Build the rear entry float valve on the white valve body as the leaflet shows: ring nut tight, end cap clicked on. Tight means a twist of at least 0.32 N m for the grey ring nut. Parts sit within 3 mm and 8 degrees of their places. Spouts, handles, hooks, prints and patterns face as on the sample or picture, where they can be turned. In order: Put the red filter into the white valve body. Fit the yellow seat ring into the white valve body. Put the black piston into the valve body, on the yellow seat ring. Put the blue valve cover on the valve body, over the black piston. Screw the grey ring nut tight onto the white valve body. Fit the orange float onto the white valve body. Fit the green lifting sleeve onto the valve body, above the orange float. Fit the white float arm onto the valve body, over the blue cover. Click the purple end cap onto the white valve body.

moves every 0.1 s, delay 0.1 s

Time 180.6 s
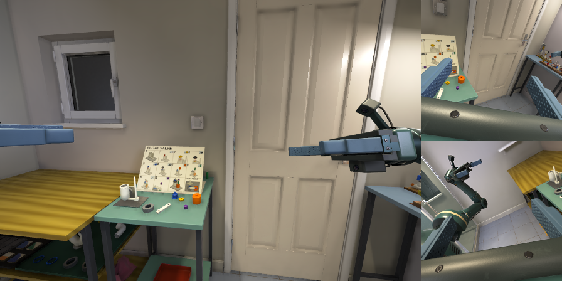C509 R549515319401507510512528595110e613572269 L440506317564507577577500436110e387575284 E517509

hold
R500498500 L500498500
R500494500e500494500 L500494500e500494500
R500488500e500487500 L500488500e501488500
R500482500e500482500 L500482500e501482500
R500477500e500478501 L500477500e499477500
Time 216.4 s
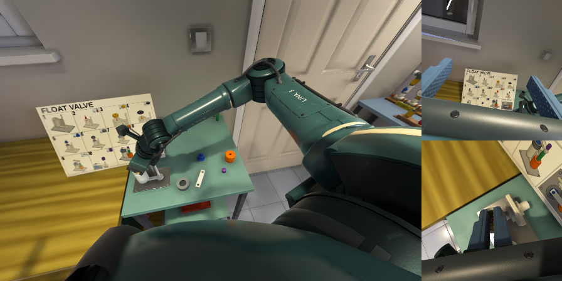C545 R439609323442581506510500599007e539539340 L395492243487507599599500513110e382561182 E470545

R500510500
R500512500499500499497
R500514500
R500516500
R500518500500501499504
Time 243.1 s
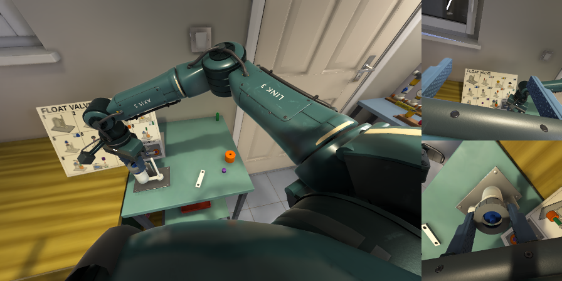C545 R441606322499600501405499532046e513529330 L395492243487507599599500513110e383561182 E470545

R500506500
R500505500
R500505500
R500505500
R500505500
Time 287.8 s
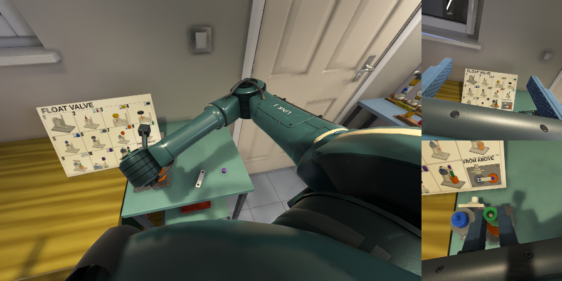C545 R455601327471571564591501541017e530550337 L395492243487507599599500513110e383561182 E470545

R500512500
R500510500
R500508500
R500506500e499499500
R500503500
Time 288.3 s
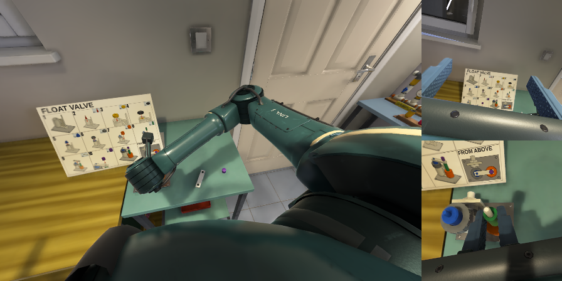C545 R455607327471571564591501541017e530553336 L395492243487507599599500513110e383561182 E470545

R500501500500500500510
hold
hold
hold
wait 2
R506498491500502500500
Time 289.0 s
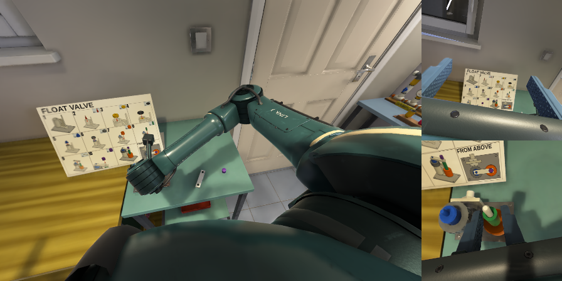C545 R455608327471571564591501541027e529553336 L395492243487507599599500513110e383561182 E470545

R513496482499506500508e491495498
R522498480497511500500e489489498
R531502484497514499500e492487499
R537508492497516499500e498484502
R541513500496517499500e503481503
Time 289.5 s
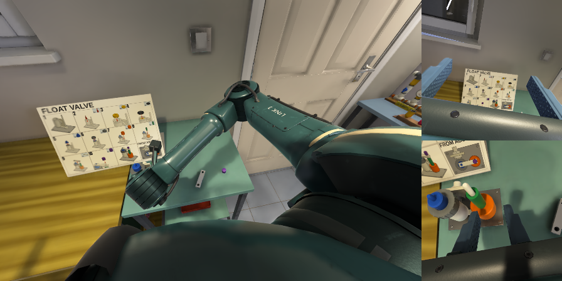C545 R466608319483574565597502524035e526547336 L395492243487507599599500513110e383561182 E470545

R542516507496517499500e513487506
R540518511497516500500e522501507
R537519513497516500500e525509506
R532518512496515499500
R523514509497514499500
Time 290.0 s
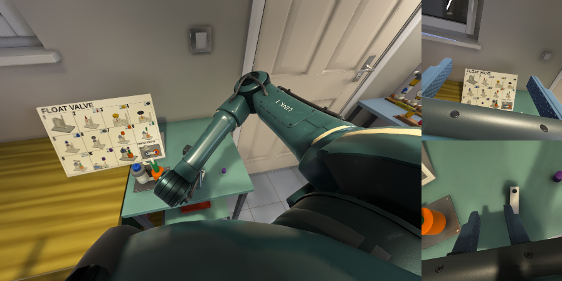C545 R486617323501578563600502495035e534546338 L395492243487507599599500513110e383561182 E470545

R515510505498512499500
R508507502498508500500
R503505501498506500500
hold
hold
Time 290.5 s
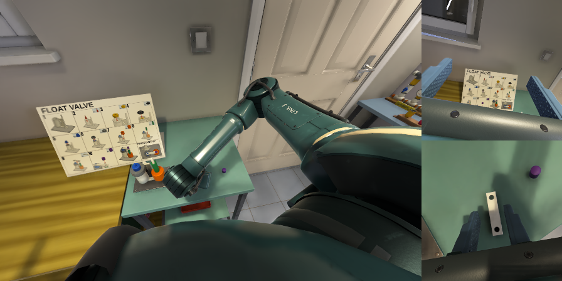C545 R494622326514581557597501476035e540550339 L395492243487507599599500513110e383561182 E470545

hold
R501508505
R501516509
R501517508
R501515505
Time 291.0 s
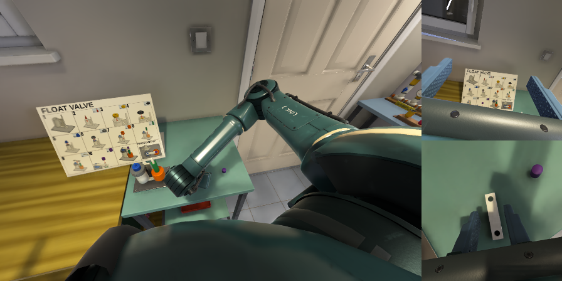C545 R494626328514581557597500475035e541552339 L395492243487507599599500513110e383561182 E470545

R501511502
R500507501501500501500
R500504499
R500501499500500500500
R500500500
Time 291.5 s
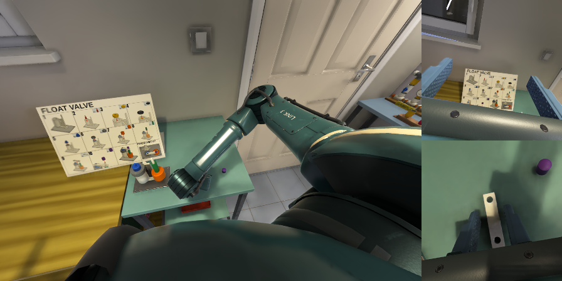C545 R495631329514581558597501475035e541555338 L395492243487507599599500513110e383561182 E470545

R500500500500500500475
R500500500
hold
hold
hold
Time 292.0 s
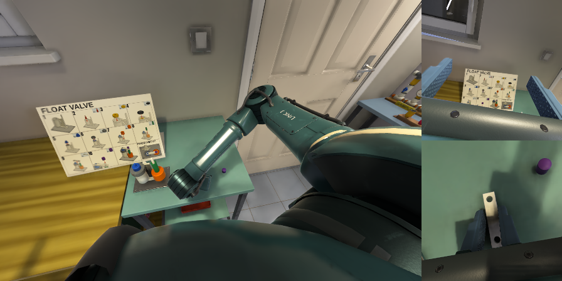C545 R495631329514581558597501475017e541555338 L395492243487507599599500513110e383561182 E470545

hold
R500500500500500500493
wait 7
R499491500500496500500
R498482501500492500500e504485503
R496476501500488500500e506479504
R494473500500485500500e507475504
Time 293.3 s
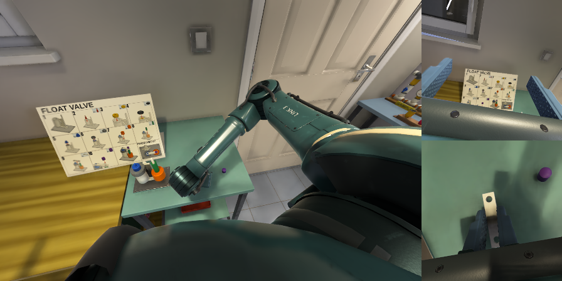C545 R494626329509581559599501483016e542551339 L395492243487507599599500513110e383561182 E470545

R491472500500483500500
R489473500500482500500
R486475500500482500500
R484477500500482500500
R483478500500482500500
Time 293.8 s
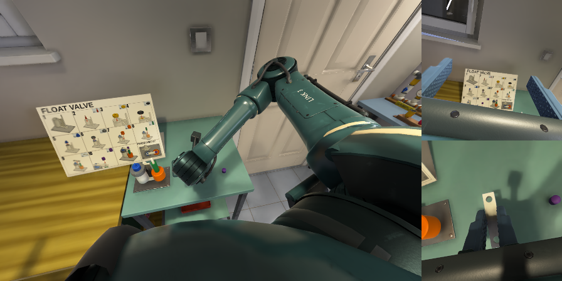C545 R488611329489580558599501517016e547538341 L395492243487507599599500513110e383561182 E470545

R482479500500482500500
R480479499500481500500e508481499
R479480499500481500500e506481498
R478482499500482500500e505483498
R478483499500482500500e505486498
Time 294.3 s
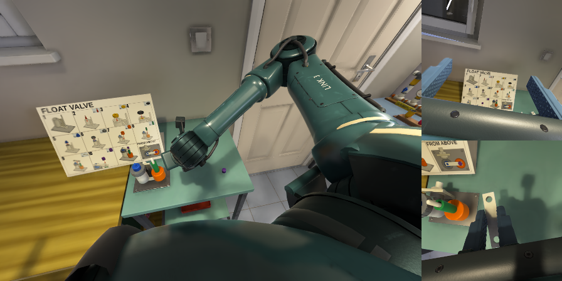C545 R477600328470580551586500551016e551528340 L395492243487507599599500513110e383561182 E470545

R478484499500482500500e507488499
R478485499500482501500e505489498
R478486498500482501500
R478487498500482500500
R479489498500482500500
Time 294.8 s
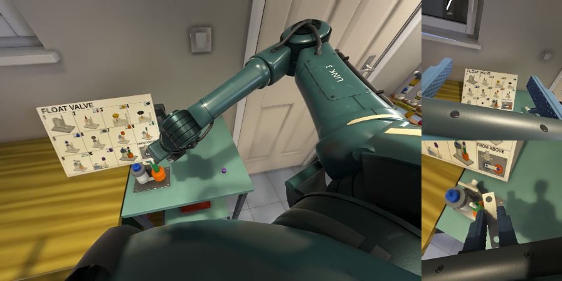C545 R465591328454580538563500577016e553522339 L395492243487507599599500513110e383561182 E470545

R479491498500481500500
R480492498500481500500
R481494497500482500500e496493498
R483496497500482500500
R485498497500481500500
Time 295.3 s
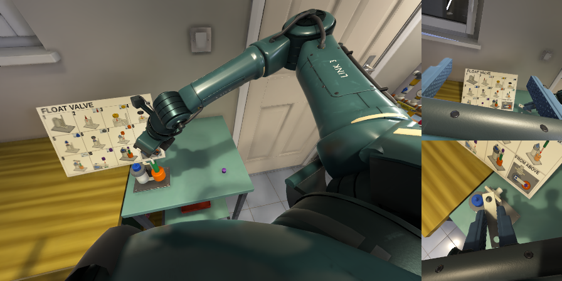C545 R454587326444580519533500595016e552518338 L395492243487507599599500513110e383561182 E470545

R486501498500481500500
R488505498500481500500
R491508497500482500500
R494509497500483500500
R496510498500485500500
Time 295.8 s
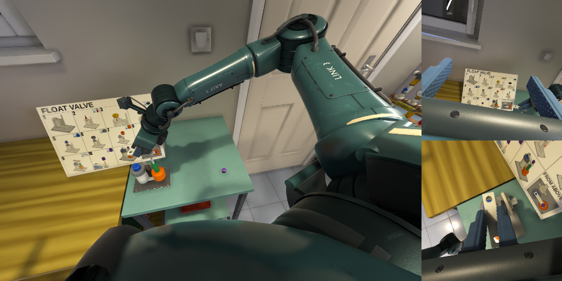C545 R447589325441581499498500600016e550520339 L395492243487507599599500513110e383561182 E470545

R498511498500488500500e497510502
R499510498500491501500
R500509499500494500500
R501505500500497500500
hold
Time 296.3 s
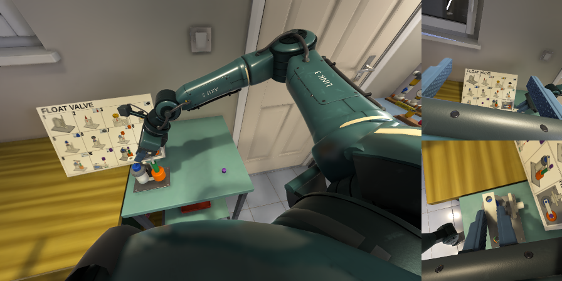C545 R446594324442580488480500598016e549526340 L395492243487507599599500513110e383561182 E470545

hold
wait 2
R500502500501500499500
R500504500
R500505500
R500505500
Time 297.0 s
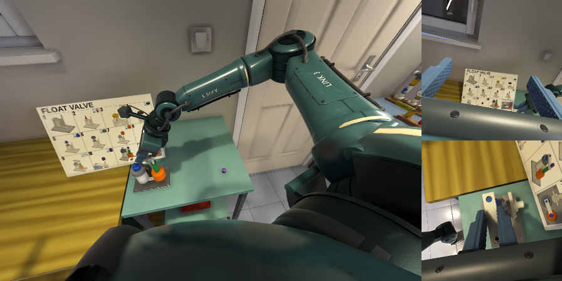C545 R446595324442581488480500598016e549526340 L395492243487507599599500513110e383561182 E470545

R500505500
R500505500
R500505500
R500505500
R500505499
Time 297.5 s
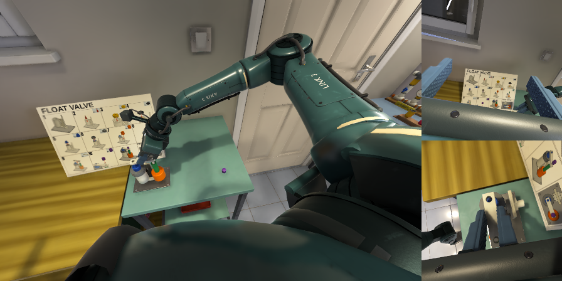C545 R446598324442581488480500598016e548528340 L395492243487507599599500513110e383561182 E470545

R500505500
R500505500
R500505500
R500505500
R500505500
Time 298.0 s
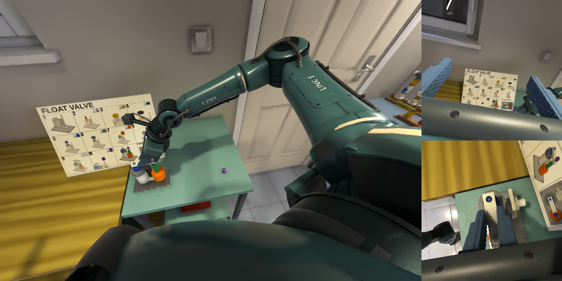C545 R446601324442581488480500598016e547529340 L395492243487507599599500513110e383561182 E470545

hold
R500501500500500500511
hold
hold
hold
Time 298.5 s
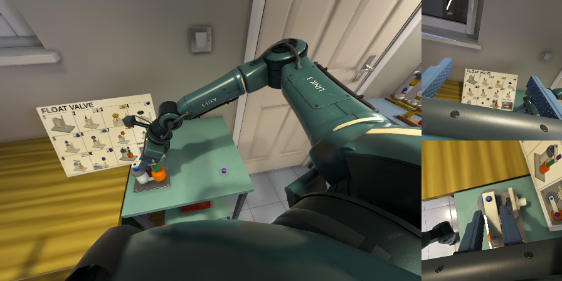C545 R446602324442581488480500598027e547530340 L395492243487507599599500513110e383561182 E470545

hold
hold
R508492502500500499500
R518484504501500497500
R531482506502500494500
R541486507501500492508
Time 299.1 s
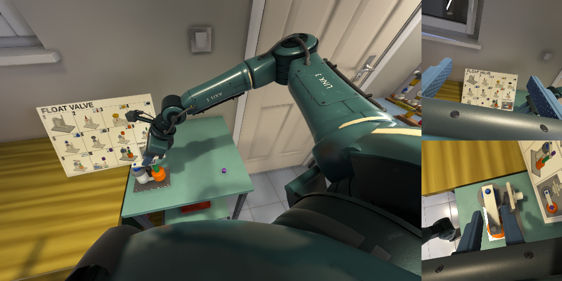C545 R452598325445583489480499598027e551527340 L395492243487507599599500513110e383561182 E470545

R548494508501500490500e534488495
R551503508502500489500e533491494
R551510508502500489500e530495493
R550516508502500489500
R548520508502500488500
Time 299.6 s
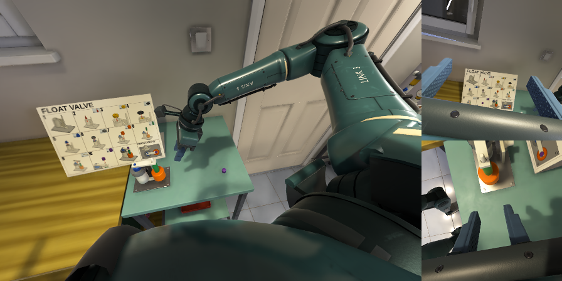C545 R479598330461592492480500598035e569522337 L395492243487507599599500513110e383561182 E470545

R547522508502499488500
R546524508502500488500e522513495
R545526507502500488500e522520495
R542526507503500489500e520519494
R538525506503500490500e513513495
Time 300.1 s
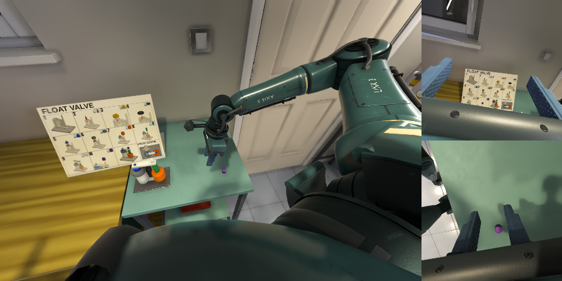C545 R504611334482598496480500598035e583528334 L395492243487507599599500513110e383561183 E470545

R531522504502500490500e509512497
R524519504502500491500e504512499
R516514503501500493500e501510500
R509508502501500495500e496502502
Re498500501
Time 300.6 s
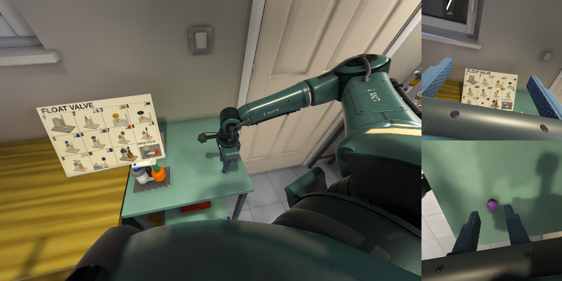C545 R518621336498600500480500598035e588535332 L395492243487507599599500513110e383561182 E470545

R500501500
hold
hold
R500510500
R500520500
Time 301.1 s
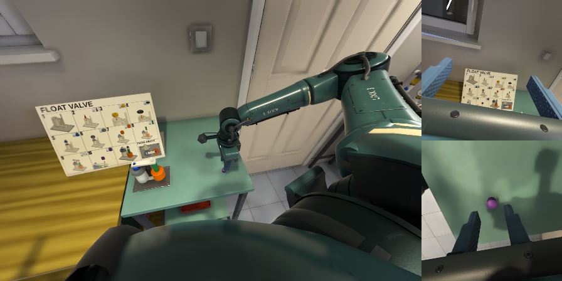C545 R518621336499600500480499598035e587534333 L395491243487507599599500513110e382560182 E470545

R500521500
R500518500
R500513501e498511501 Le501500500
R500508500e499509500
R501504500e501505499
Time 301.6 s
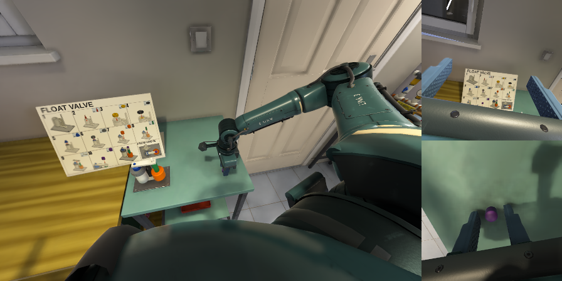C545 R518632336500600500480500598035e584539334 L395492243487507599599500513110e383560182 E470545

hold
hold
R500500500500501500465
hold
hold
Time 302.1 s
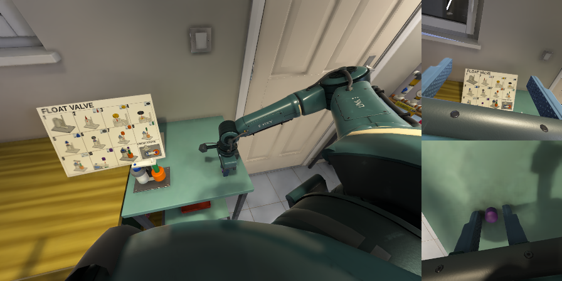C545 R519633336499600500480500598027e585541334 L395492243487507599599500513110e383561182 E470545

hold
hold
hold
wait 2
R495491499
R489481498
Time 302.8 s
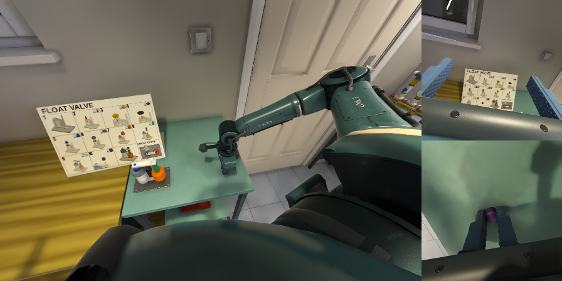C545 R519632336500600500481500598016e585541334 L395492243487507599599500513110e383561182 E470545

R480474497
R471471495500499499500
R464471494
R461471494500500500500
R460472493
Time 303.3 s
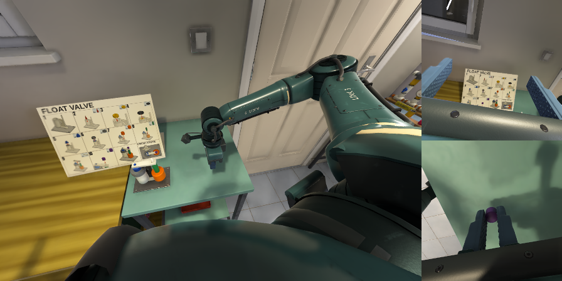C545 R504617334500600500480500598016e576536337 L395492243487507599599500513110e383561182 E470545

R459474493e464486507
R458476493e462487505
R458476493e461488502
R458477493
R457478493
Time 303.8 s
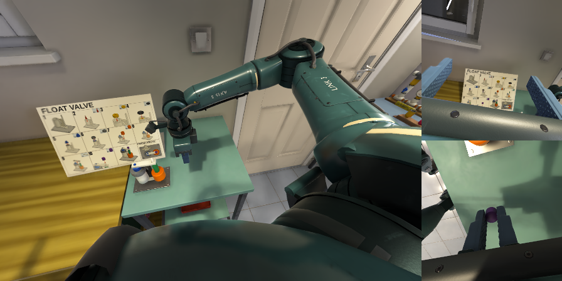C545 R481603330500600500480500598016e555529340 L395492243487508599599500513110e383561182 E470545

R458482493
R461485494
R466489495
R472494496
R481501496500499501500
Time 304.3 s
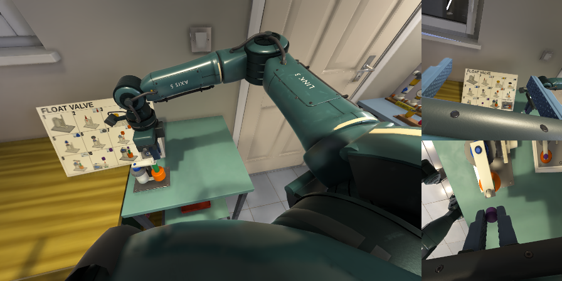C545 R459594326500600500480500598016e534526338 L395492243487507599599500513110e383561182 E470545

R489506498
R495505500
hold
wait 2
R501502500500501499500
R502504501
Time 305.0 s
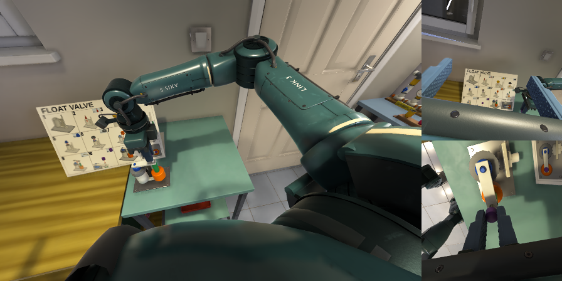C545 R455596325499600500479500598016e529528337 L395492243487507599599500513110e383561182 E470545

R502505501
R501505501
R500505500
R500505500
R500505500
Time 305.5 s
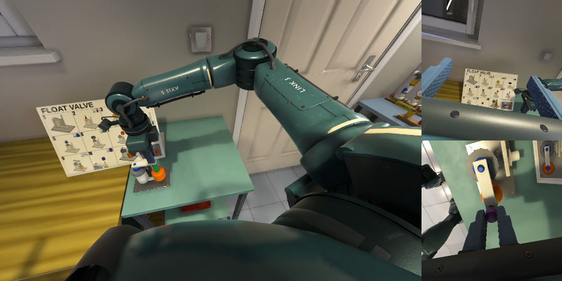C545 R456598326500600500480500598016e529529337 L395492243487507599599500513110e383561182 E470545

R500505500
R500507500
R500509500
R500511500
R501514500
R501516500
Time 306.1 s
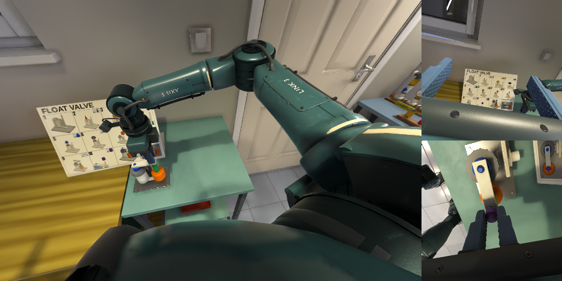C545 R455599326500600501480499598016e528530337 L395492243487507599599500513110e382561182 E470545

R501518500
R501521500
R501523500
R499501501500500500500 L498501503
R500501501499500499500
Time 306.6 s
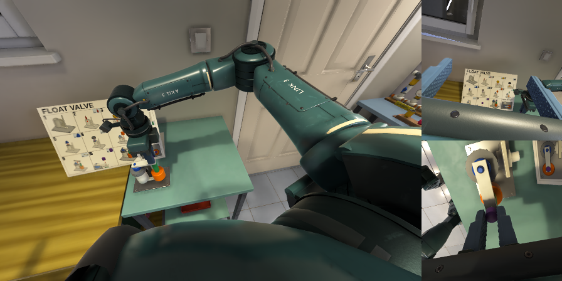C545 R455599326499600501480499598016e528530338 L395492243487507599599500513110e382561183 E470545

hold
hold
hold
hold
R500500500
hold
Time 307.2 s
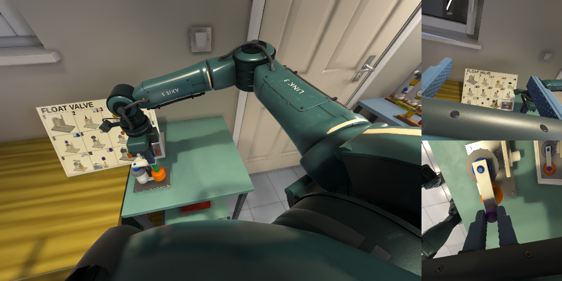C545 R455599326500600500480500598016e529530337 L395492243487507599599500513110e383561182 E470545

hold
hold
R500500500500500500518
hold
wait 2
R500499500
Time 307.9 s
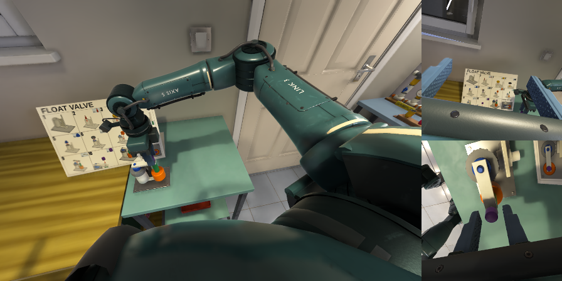C545 R455599326500600500480500598034e528530337 L395492243487507599599500513110e383561182 E470545

R501490500
R503480499
R505478497502500503500
R508482495504500507500
R511486494507500510500
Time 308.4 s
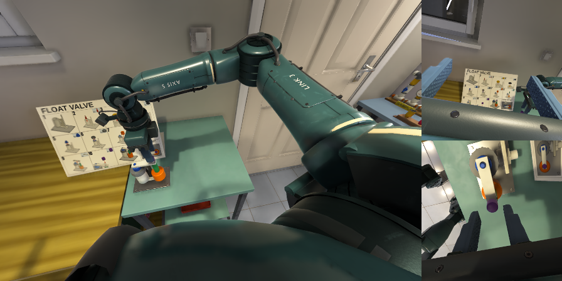C545 R457592325498600501480498598034e531526337 L395492243487507599599500513110e383561182 E470545

R514488492509500513500
R518490489510500515500
R523492486509500514500
R528494483507500512500
R532497480506500509500
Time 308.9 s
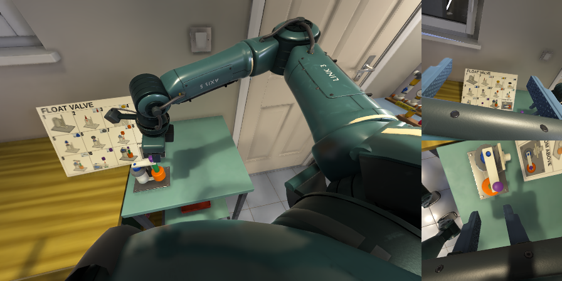C545 R466586320474595518483478596034e549521339 L395492243487507599599500513110e383561182 E470545

R530499481504500505500
R525501485501500502500e519498498
R514501491
R505500497500500500500
hold
